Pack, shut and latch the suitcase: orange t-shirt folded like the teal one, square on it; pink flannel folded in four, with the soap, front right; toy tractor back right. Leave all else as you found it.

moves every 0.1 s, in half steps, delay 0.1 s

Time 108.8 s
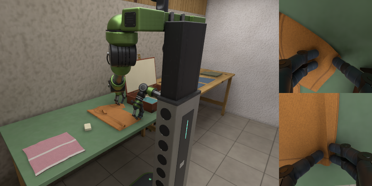C521 R500663543501600501568498573003t500491641i512511644m488512644e585615510 L458663612500600500568501574024t500521645i512480647m488480646e465587517

R500504500t500497502i500501501m500501501 Lt500491497i500508498m500507498
R501506499t500496503i500502502m500502502 Lt500494498i500505498
R500506497t500496503i500503502m500503502 Lt500498500i500502500m500502500
Rt500496503 Lt500502501
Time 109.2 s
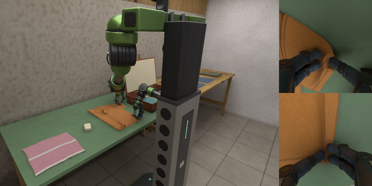C521 R500664543501600501568499573002t500491642i512510644m488511644e585615510 L458663612500600500568501574010t500513643i512486645m488486645e465587517

Li500499501m500499501
R501506499 Lt500503501m500499501
R501504499 L500504497i500499501
Rt500494502i500503501m500503501 Lt500503501i500498501m500498501
Rt500493503i500505502m500504502 Lt500503502i500497501m500497501
Rt500492503m500505502 Lt500504502
Rt500492502i500505501 Li500496501m500497501
Rt500491502i500505501m500505501 L500504497t500504501m500496501
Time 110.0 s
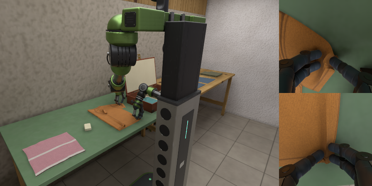C521 R500663543501600501568499573008t500488644i512514646m488514646e585615510 L458663612500600500568500574015t500516644i512484646m488484646e465587517

Rt500491502i500505501m500505501 Lt500505502i500496502
R501504499t500491502 Lt500505502m500496502
Rt500494502m500503501 L500504497t500503501i500498501m500497501
Rt500503499i500496499m500497499 Lt500495498i500504499m500504499
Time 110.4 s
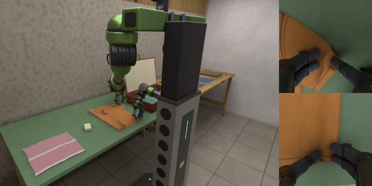C521 R500663543500600501568499573017t500483644i512517646m488517646e585615510 L458663612500600500568500574018t500518645i512483646m488482646e465587517

Rt500512496i500490497m500490497 L502504496t500488496i500509497m500509497
R500504497t500519492i500484494m500484494 Lt500485494i500511496m500512496
Rt500521490i500483493m500483493 Lt500486494i500511496m500512496
R500502497t500514493 Lt500489495i500510497m500511497
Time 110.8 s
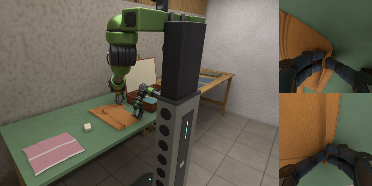C521 R500664543501600501568498573000t500495640i512508643m488507643e585615510 L458664612500600500568501574000t500505640i512492643m488491643e465587517

Rt500509496i500491497m500491497 L500500497t500494498i500506498m500507498
R500504497t500506498i500494499m500494499 L500502497t500497499i500504499m500504499
R500506497t500504499i500496499m500496499 Lt500499501i500502500m500502500
Rt500502500i500498500m500498500 L500504497t500502502i500500501m500500501
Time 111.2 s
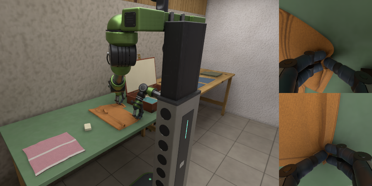C521 R500664543501600502568498573000t500494641i512507644m488507644e585615510 L458663612500600500568500574000t500506641i512492644m488492644e465587517

Rt500500501i500499500m500499500 Lt500503502i500499501m500499501
Rt500498502i500501501m500501501 Lt500503502i500498501m500498501
R501506499t500499501i500500501m500500501
Rt500502500i500498500m500498500 Li500499501m500499501
R501506499t500504499i500496499m500496499 Lt500499500i500501500m500501500
Rt500510496i500492497m500492497 Lt500494498i500505499m500505499
R501504499t500513493i500488495m500488495 Lt500487493i500511496m500511496
Rt500521487i500482491m500482491 L500504497t500478486i500518491m500518491
Rt500522486i500481491m500481491 Lt500477485i500519490m500519490
R500504497
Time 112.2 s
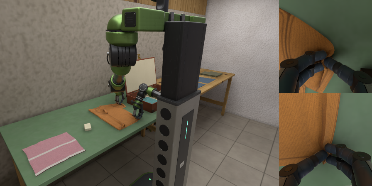C521 R500664543501600502568498573000t500495642i512506644m488506644e585615510 L458664612500600500568500574000t500505642i512494644m488493644e465587517

hold
R500506497i500482490
Rm500482490
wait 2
R500502497501500499500m500482491 L499498496
R500500497 L497492494501502499500
R499494496503500497500 L495482491504502496500
R497486494504500496500 L492470488506502495500
